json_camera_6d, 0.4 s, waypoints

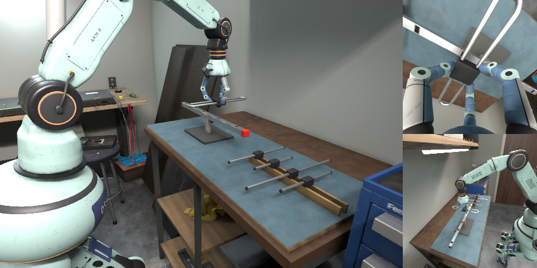R 61 -135 997, 1 94 35, -48 -30 82, 47, tips 0 -38 146, 24 14 146, -25 14 146. Base. Camera 396, 0 -94 -35
{"arm": {"position": [0.061, -0.135, 0.997], "rotation": [-0.876, 0.174, -0.450, -0.482, -0.299, 0.824], "gripper": 0.047, "thumb": [0.000, -0.038, 0.146], "index": [0.024, 0.014, 0.146], "middle": [-0.025, 0.014, 0.146]}, "base": [0.000, 0.000, 0.000]}

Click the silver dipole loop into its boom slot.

{"arm": {"position": [-0.011, -0.177, 1.123], "rotation": [-0.876, 0.185, -0.445, -0.482, -0.304, 0.822], "gripper": 0.032, "thumb": [0.000, -0.008, 0.135], "index": [-0.009, -0.006, 0.124], "middle": [0.009, -0.007, 0.124]}, "base": [0.000, 0.000, 0.000]}
